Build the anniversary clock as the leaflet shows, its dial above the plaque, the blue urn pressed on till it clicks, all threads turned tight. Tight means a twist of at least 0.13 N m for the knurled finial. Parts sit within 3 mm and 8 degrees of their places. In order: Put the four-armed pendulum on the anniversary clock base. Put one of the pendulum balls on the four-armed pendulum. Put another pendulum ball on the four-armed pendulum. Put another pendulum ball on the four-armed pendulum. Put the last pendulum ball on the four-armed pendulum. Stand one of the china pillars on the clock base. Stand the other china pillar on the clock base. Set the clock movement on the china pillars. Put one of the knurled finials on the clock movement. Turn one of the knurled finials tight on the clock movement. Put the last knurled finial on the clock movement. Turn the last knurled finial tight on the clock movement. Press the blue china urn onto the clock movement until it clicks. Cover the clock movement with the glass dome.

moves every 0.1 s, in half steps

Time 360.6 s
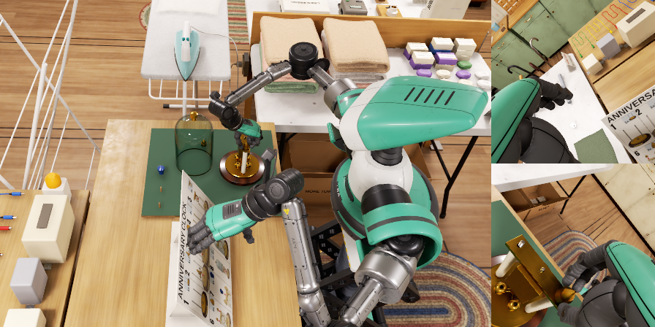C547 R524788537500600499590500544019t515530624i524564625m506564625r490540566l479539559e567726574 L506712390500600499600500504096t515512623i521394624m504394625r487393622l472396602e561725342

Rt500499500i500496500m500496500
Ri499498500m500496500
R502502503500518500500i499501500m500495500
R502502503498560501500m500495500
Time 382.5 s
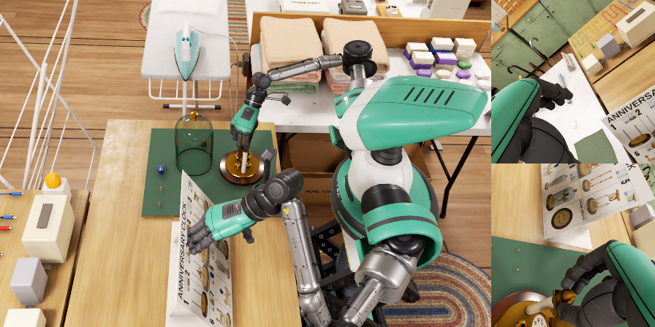C547 R525787537500600500455500411016t515530625i524560626m506561626r490540566l479539559e612726583 L506712390500600499600500504096t515512623i521394624m504394625r487393622l472396602e562724342

R504504502500518500500t500504498i499498499m500498498e516506498
R502504503500548500500t501511496i499496498m500495497r500500497l500501498
R503504505500566500500t502518494i499494497m499493496l501500497
R505502504500572500500t502514496i499494498m499494497r500500497
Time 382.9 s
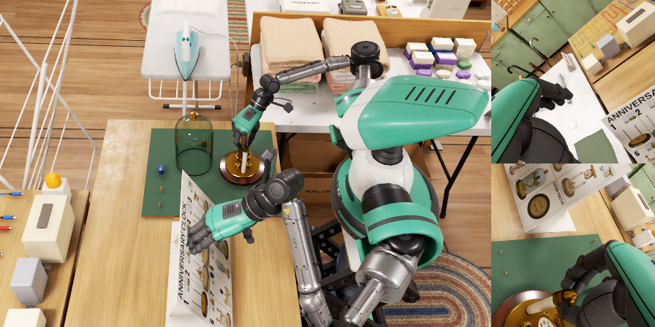C547 R525787537500600500427500432012t515533623i524559625m506561625r490540563l479539557e618726582 L506712390500600499600500504096t515512623i521394624m504394625r487393622l472396602e562724341

R504502502500572500500t502510497i499494498r500500497l501501497
R502504503500572500500t502510497i498493497m500492496r500500497l501501498e524492493
R502502503500552500500t502512497i498492497l500500498
R502502503501524502500t502513496r500500497l500500498
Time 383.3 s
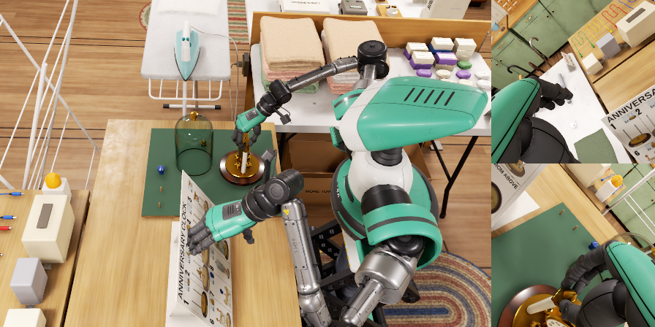C547 R525787537500600500405500469012t515533623i524559625m506561625r490540560l479540555e623724580 L506712390500600499600500504096t515512623i521394624m504394625r487393622l472396602e561725342

Rl500500498
Rm500492497r500501497l500501498
Rt502512496
Rt501506499i499496499m500496499r500500499
Rt500499500i500501500m500500499r500499501l500499501
Rt500499500m500501500
Rt500498500i500502500m500502500
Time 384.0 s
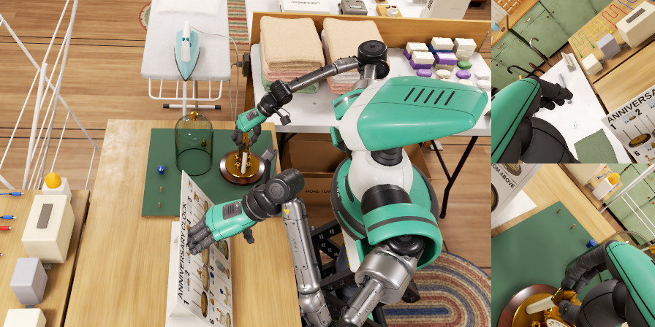C547 R525787537500600500405500470014t515532624i524560625m506562625r491540558l479540553e624724580 L506712390500600499600500504096t515512623i521394624m504394625r487393622l472396602e561725342

Rt500498500i500502500m500502500
Rt500497500i500503500m500503500
Rt500495501i500507500m500505500r500500502l500500502
Ri499507499
Ri499504500r500501505l500501504
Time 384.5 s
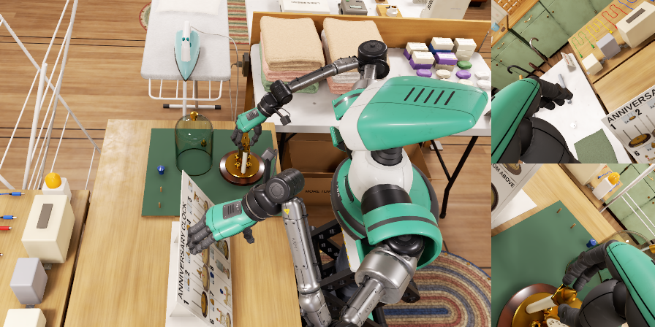C547 R525788537500600500405500470025t515527624i524567625m506567625r491540560l478539555e624724580 L506712390500600499600500504096t515512623i521394624m504394625r487393622l472396602e561725342

Rr500500504l500500503
Rr500500504l500500503
Ri500499500
R501502502499480498500r499500502l501499502
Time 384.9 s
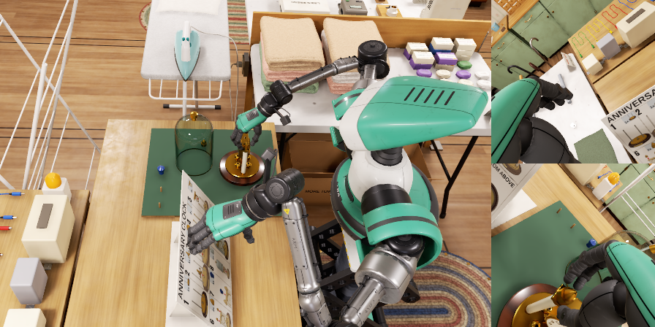C547 R525787537500600500405500470027t515526625i523568625m506568625r491540565l478540558e624724580 L506712390500600499600500504096t515512623i521394624m504394625r487393622l472396602e561725342

R501502502499446498500
R501502502498422501500t500504500i500497500m500498500
R501502502498410501500t500506500i500495500m500495500
R501502502498406501500
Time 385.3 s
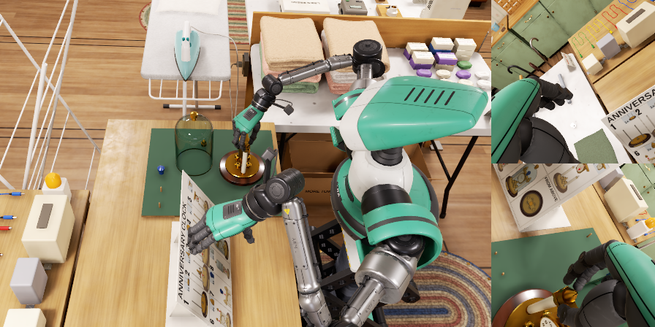C547 R525788537500600500432500427022t515529625i523566625m506566625r490540566l479539560e618724582 L506712390500600499600500504096t515512623i521394624m504394625r487393622l472396602e561725342

R500502500498436501500t500505500i500495500m500495500
R500502500498474501500t500500499i500495500m500495500
Rt500500499i500495500m500495500
R503502500500504500500i500495500m500498500
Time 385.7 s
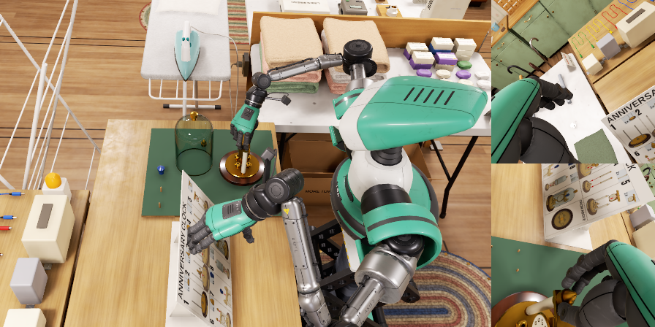C547 R525787537500600499456499410016t515530625i523561626m506561625r490540566l479539560e612726583 L506712390500600499600500504096t515512623i521394624m504394625r487393622l472396602e561725342

R502504503502528499500t500506499i500499499m500499499e522504497
R503504505502554499500t501513497i500497498m500497498r500501498l500501498
R503502505500568500500t502515496i499497498m500495497r500500497l501500497
R502502503500572503500i499495499l501500497
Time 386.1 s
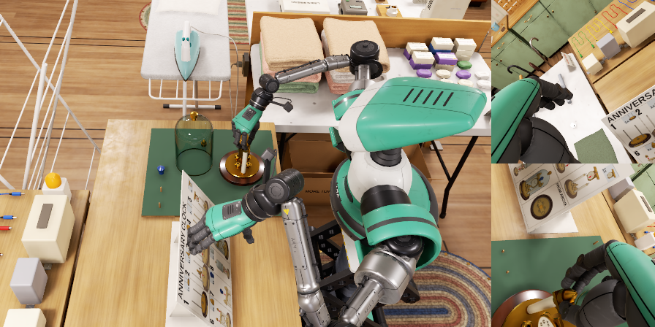C547 R525788537501600500429500430013t514533624i524560625m506562625r490540564l479539558e619725581 L506712390500600499600500504096t515512623i521394624m504394625r487393622l472396602e561725342

R501502502501572502500t502511497i499494498m500493497r500500497l501501497e531490492
R501502502500568500500r500500497l501500497
R501502502498546501500t503511497l500500498
Rt503508498i498496499m500494498r500500497l500500498
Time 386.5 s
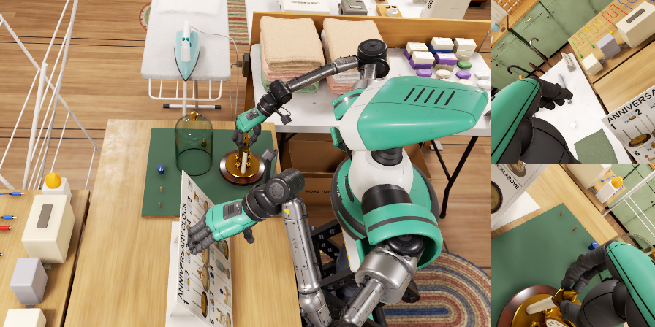C547 R525787537499600500405499469012t514533624i524559625m506561625r490540561l479539555e624723580 L506712390500600499600500504096t515512623i521394624m504394625r487393622l472396602e561725342

Rt504505499i499498499m500495498
Rr500501499l500501499
Rt503504499m500496498
Rt501502500i500499500m500499500
Rt499500500i500500501m500501500r500499500l500499500
Rt500499500i500501500m500501500
Rt500499500i500502500m500502500
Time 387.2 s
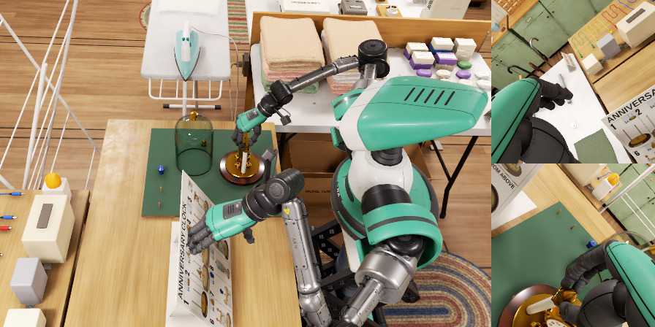C547 R525787537499600500405499470016t513531624i524561625m506563625r490539559l478539553e624723580 L506712390500600499600500504096t515512623i521394624m504394625r487393622l472396602e561725342

Rt500498500i500503500m500502500
Rt500495500i500507500m500505500r500500501l501500501
Rt501495500i499507500r500500502l500500503
Ri499504500r500501505l501500503
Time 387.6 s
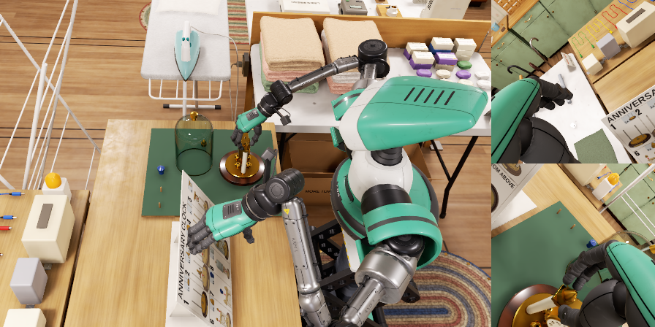C547 R525787537500600500405499470026t514527624i524568625m506568625r490539561l478539555e624723580 L506712390500600499600500504096t515512623i521394624m504394625r487393622l472396602e561725342

Rl500500503
Rr500501503l501500503
Rr500500502l500500502
R502502503500496500500r500500502l500500502
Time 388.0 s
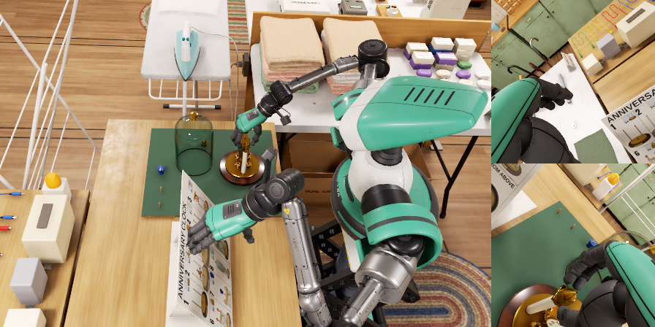C547 R525787537500600500405499470027t514526624i523568625m506568625r490540565l479539558e624723580 L506712390500600499600500504096t515512623i521394624m504394625r487393622l472396602e561725342

R502504503500470500500
R501504502500440500500
R498502501500422500500t501503500i500496500m500496500
R500500503500412500500t501505500i500495500m500495500e454524511
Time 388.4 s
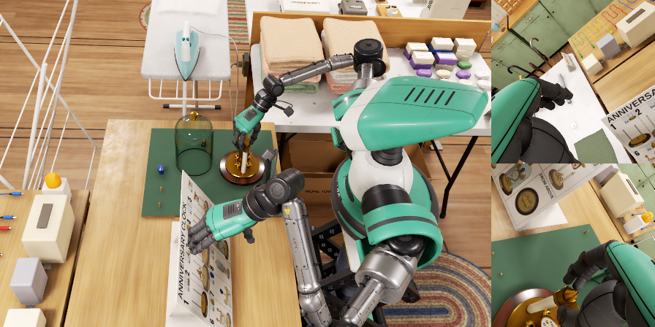C547 R525788537500600500422500437026t514526624i523567625m506568625r490540566l478539559e620723581 L506712390500600499600500504096t515512623i521394624m504394625r487393622l472396602e561725342

R500500503498412501500i500495500m500495500
R500500500498442501500t500504500i500495500m500495500
Rt500503500i500495500m500495500
Rt500499500i500495500m500495500
